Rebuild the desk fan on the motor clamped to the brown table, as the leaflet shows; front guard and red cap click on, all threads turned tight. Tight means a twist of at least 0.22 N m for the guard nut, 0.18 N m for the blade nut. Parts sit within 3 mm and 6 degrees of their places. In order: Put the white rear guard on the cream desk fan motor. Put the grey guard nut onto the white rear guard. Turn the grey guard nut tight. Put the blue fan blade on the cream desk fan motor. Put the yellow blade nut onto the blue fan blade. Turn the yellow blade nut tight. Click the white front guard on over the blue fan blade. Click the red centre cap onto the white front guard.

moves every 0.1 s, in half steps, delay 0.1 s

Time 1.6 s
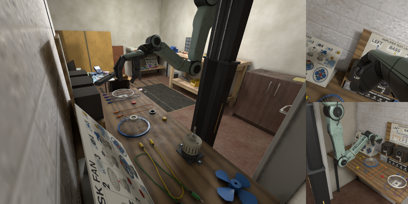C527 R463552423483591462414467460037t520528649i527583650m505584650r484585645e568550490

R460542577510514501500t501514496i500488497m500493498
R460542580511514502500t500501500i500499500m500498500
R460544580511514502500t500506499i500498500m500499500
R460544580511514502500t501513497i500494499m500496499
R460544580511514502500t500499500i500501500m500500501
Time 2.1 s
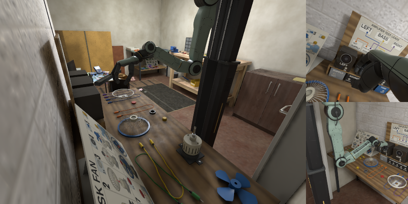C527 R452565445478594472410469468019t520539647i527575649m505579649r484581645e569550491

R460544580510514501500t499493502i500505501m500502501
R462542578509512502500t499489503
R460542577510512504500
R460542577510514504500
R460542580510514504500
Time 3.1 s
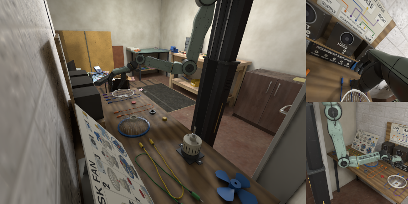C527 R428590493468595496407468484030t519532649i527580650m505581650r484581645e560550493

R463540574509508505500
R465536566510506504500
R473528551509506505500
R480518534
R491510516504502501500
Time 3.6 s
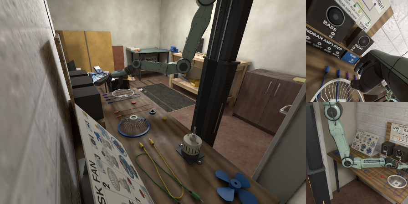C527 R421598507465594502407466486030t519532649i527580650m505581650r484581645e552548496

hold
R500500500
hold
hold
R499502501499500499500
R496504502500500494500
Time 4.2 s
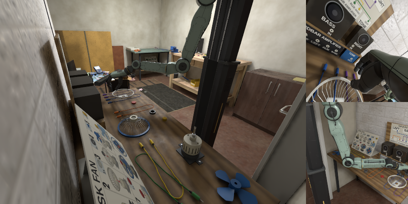C527 R421599508466594503407466486030t519532649i527580650m505581650r484581645e552548496

R493508505499500486500
R489514506496502478500
R486518509496502472500
R485522511497502468500
R486524509497502468500
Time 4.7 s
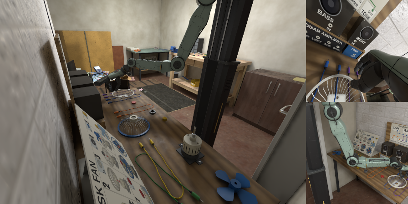C527 R418604510487599501402487488030t519532649i527580650m505581650r484581645e539544499

R489526506497500473500t500501500m500499500
R494526503498500485500t500505500i500497500m500495500r500496500
R499522501t500506500i500496500m500494500r500495500
R500516500t500505500i500495500m500494500r500495500
R500510500t500504500i500495500m500494500r500495500
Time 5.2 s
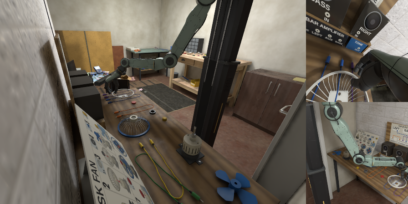C527 R418610511500600499401500489020t520537649i527576650m505575650r484577645e530541501

R500506500t500504500i500495500m500494500r500495500
Rt500504500i500495500m500494499r500495500
Rt500504500i500495500m500494499r500495500
Rt500505500i500495500m500494500r500495500
Rt500505500i500495500r500495500
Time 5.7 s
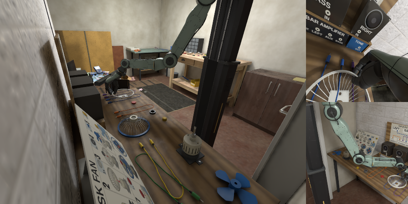C527 R417611511500600500401500489004t520544649i527568650m505565650r484568646e530541501

Rt500505500i500495500m500496500r500495500
Rt499500500i500495500m500500499r500495500
Rt501509497i500495498m500497498r500494500
Rt503524490i499488494m501493496
R500496500t505537482i499481490m501489495
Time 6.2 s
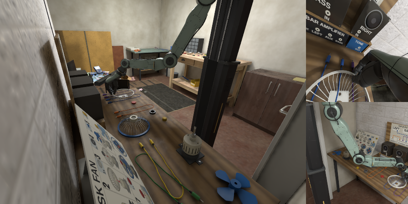C527 R418611511500600500401500489000t520547648i527565650m505564649r484561646e530541501

R500490500t505538481i499479490m501488495
R502480491500498500500t504536482m500488494
R505470480500496500500
R511468458501492499500
R519472431501488499500
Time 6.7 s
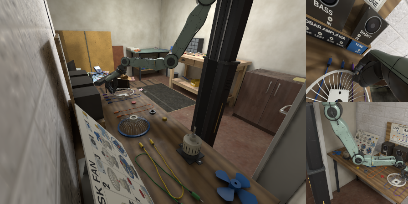C527 R419605506500600500401500485000t520548648i528565650m504563649r484560646e532542499

R525476415500488500500
R528478412500486500500
R530478414499484499500
R530480414499484499500
R531482415499484499500
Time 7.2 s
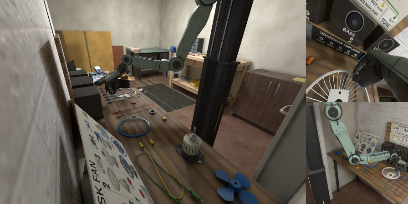C527 R427598480499600500404500471000t520548648i528565650m504563649r484560646e541545492

R534480415499482499500
R537482415499480499500
R537482417499480499500
R538482419499480499500
R540482417499480499500
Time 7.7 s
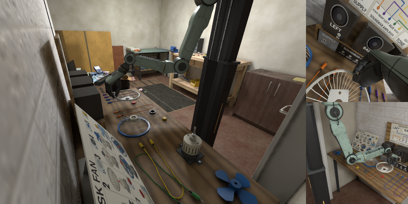C527 R438593456499600500412499453000t520548648i528565650m504563649r484560646e547547488

R542482417499478499500
R545482420499478499500
R545482420499478499500
R545482420499478499500
R548484422500476497500
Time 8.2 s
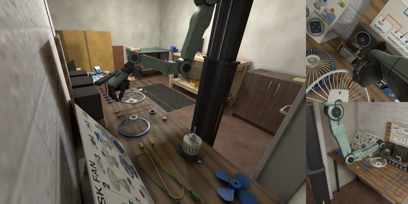C527 R451588434499600500423500436000t520548648i528565650m504563649r484560646e551548485

R550484424499476499500i499478489
R551484422499476499500
R551484425499476499500
R553484426499476499500
R556484426499476499500i504477490m502491496
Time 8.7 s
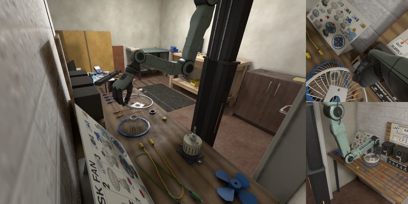C527 R465584413499600500440500420000t519548648i522566649m504561649r484560646e553548481

R557482428499476499500
R559484429500478497500
R559484429501478499500
R560484430500476500500t502535482
R562484432499478499500
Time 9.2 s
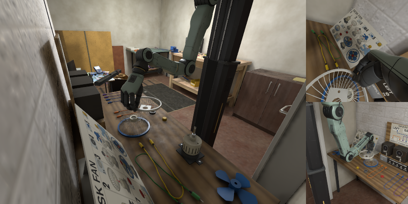C527 R482580393499600501459500409000t520548648i527566650m505563650r484560646e553547476

R563484433499478499500
R565484434499478499500
R566484436499478499500
R565484437499480499500
R566484439500480497500
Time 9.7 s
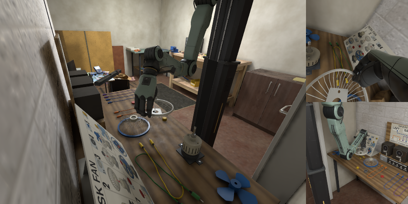C527 R500576375499600500479500402000t520548648i527566650m505563650r484560646e554546470

R571484440500480497500
R571484440499480499500
R572486441500482500500
R572486444500484500500
R574484445499484499500
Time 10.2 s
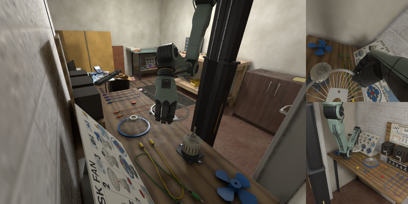C527 R521572359499600500496500400000t520548648i527566650m505563650r484560646e555544461

R575486447499484499500
R575486447499486499500
R575488449499486499500
R570490455501488499500
R559492464501492499500
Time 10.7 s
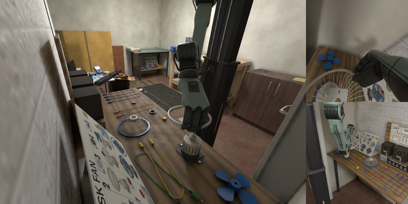C527 R539569346500600500508500400000t520548648i527566650m505563650r484560646e559541452

R541498475499496499500
R522500488499498499500
R511502497
hold
hold
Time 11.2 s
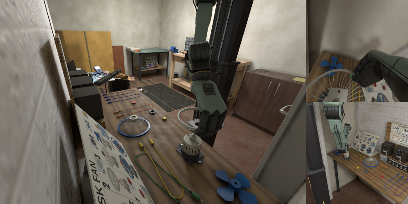C527 R546569342500600500510500401000t520548648i527566650m505563650r484560646e560541450

hold
R497502500501498501500
R497508500
R496520499504496501500
R494532497506492503500t501535482i499477489m501489494
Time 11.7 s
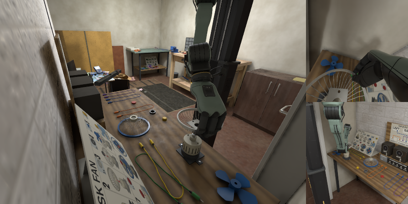C527 R545572342499600502513502401000t520548648i527566650m505563650r484560646e560540449

R496538496506492503500
R497540497506494503500
R499534499
R500526500
R501518501
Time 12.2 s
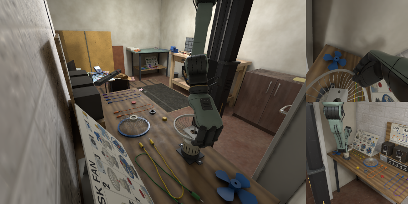C527 R544581342498600505517506402000t520548648i527566650m504563650r484560646e560540449

R500510500
R500504500
hold
hold
R500502500
R501504501
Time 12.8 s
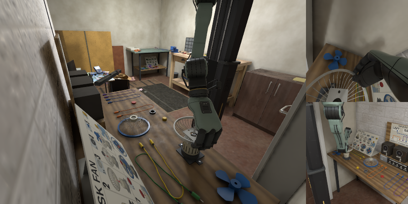C527 R544583342498600505517505402000t520548648i527566650m504563650r484560646e560540449

R501508501
R500512500
R500518500501500499500
R499520501
R499518501
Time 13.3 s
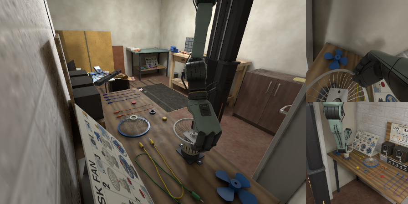C527 R544587342498600506517506402000t520548648i527566650m504563650r484560646e560540449

R500516500
R501512501t500534483
R501508501
hold
hold
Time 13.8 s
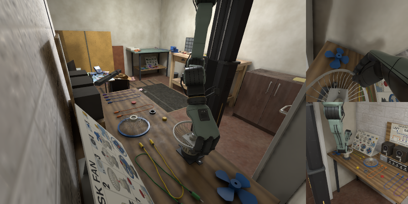C527 R544590342498600506517506402000t520548648i527566650m504563650r484560646e560541450

hold
Rt500518493i499488495m501494497
Rt500501500i500499500m500499500
Rt500499500i500501500m500501500r500501500
hold
Rt500500499i500501499m500501499r500502500
Rm500501500r500502500
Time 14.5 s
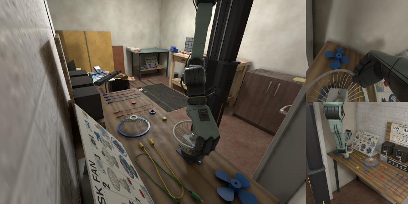C527 R544590342498600506517506402002t520545648i527568650m504564650r484561646e560541450

Rt499496500i500505500m500505500r500506500
Rt499491500i500510500m500511500r500509499
Rt499487500i500511500m500512500r500515500
Rt500492500i500506500m501508500r500511500
Rt500497500i500501500r500507501
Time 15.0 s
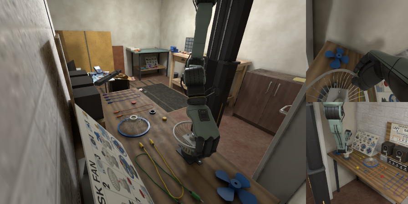C527 R544590342498600506517506402025t519534648i527579649m505577650r484576645e560541450

hold
Rr500501500
hold
R500498500t500500501i500500501
hold
R500496500
R500492500
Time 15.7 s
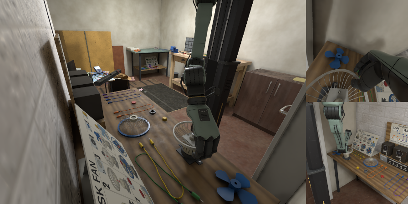C527 R544590342498600506517506402025t519534649i527578650m505577650r484578645e560541450

R500482500497500500500
R499472501
R499460501496500499500
R499444501494500497500
R500444503494500497500
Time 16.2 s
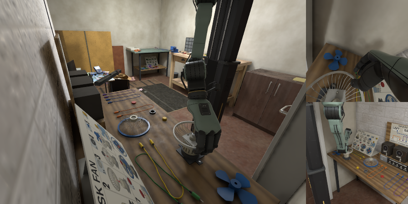C527 R544580342499600502517502401025t519534649i527578650m505577650r484578645e560541450

R500456500
R500476500499500499500
R500490500
hold
hold
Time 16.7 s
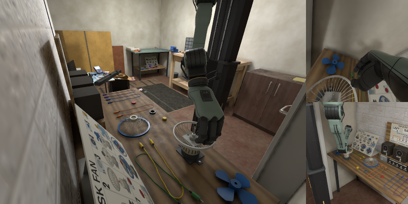C527 R544574342500600500517500401025t519534649i527578650m505577650r484578645e559541450

Rt500499500i500502500m500501500
Rt500489502i501514503m500508502r500495497
Rt500473502i502526503m501524503r501478482
Rt501464500i503538499m502531502r502469459
Rt501465497i503529497m502532500r503477448
Rt500477496i502519496m502526497r501494460
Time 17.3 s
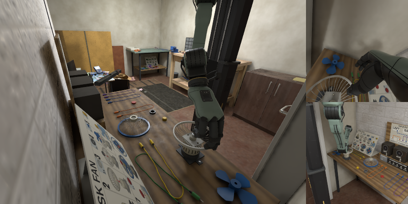C527 R544574342500600500517500401096t520498650i530617651m507610652r486547604e559541450

Ri501509498r500502477
hold
Rt500499500r500500495
hold
Rt500506501i500497501m500499500
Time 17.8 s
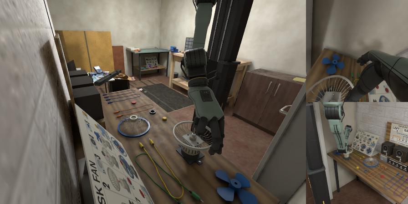C527 R544574342500600500517500401115t519487647i531626649m508626650r486548580e559541450

R492500503t500509501i500493501m500495500
R479504511497500500500t500512501i500490501m500492500
R459510522490500502500t500510501i500490500m500490500
R441514536485500505500i500490499m500489500
R432514546476502508500t500505500i500490499m500489500
